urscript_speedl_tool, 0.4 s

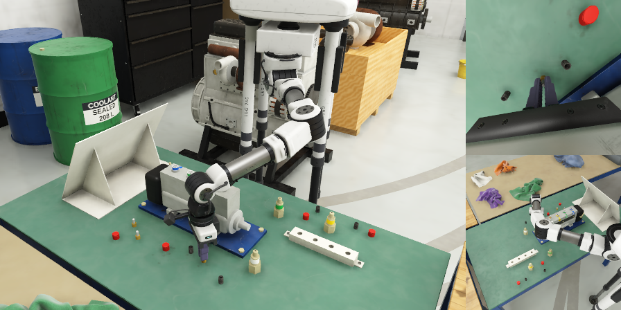R -74 780 833, 0 100 0, -37 0 93, 7. Base. Camera 809, 1 48 87, 100 -1 0

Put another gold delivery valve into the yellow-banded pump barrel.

speedl(in_tool([0.000, 0.000, -0.022, 0.00, 0.00, 0.00]), a=5)
rq_move(255)
set_base([0.000, 0.000, 0.000])
